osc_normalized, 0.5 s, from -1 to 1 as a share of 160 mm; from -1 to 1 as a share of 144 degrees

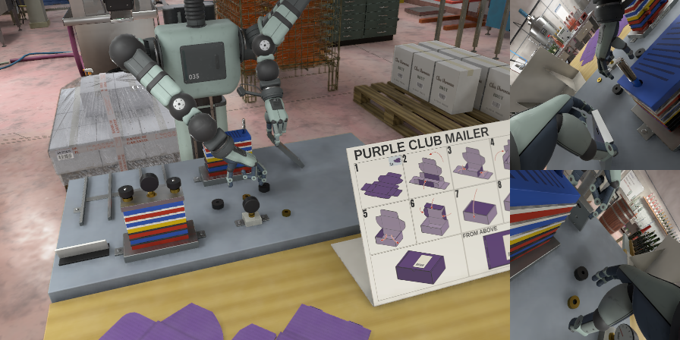R 567 14 54, 0 0 -100, 14 99 0, 68, tips 13 -1 104, 20 80 105, 5 80 105, -8 34 55. L 436 137 102, 0 -5 -100, -100 -3 0, 36, tips 12 -5 105, 14 -70 105, 5 -37 53, -9 -36 47. Base. Camera 1526 -209 648, -84 22 -49, 28 96 -4

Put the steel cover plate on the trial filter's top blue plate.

[0.000, 0.002, 0.000, 0.000, 0.000, 0.000, -0.69, 0.000, 0.000, 0.000, 0.000, 0.000, 0.000, 0.000, 0.000, 0.000, 0.000, 0.000, 0.000, -0.004, -0.161, -0.206, -0.077, -0.002, -0.002, 0.46, 0.000, 0.000, 0.000, 0.000, 0.000, 0.000, 0.000, 0.000, 0.000, 0.000, 0.000, 0.000, 0.000, 0.000, 0.000]
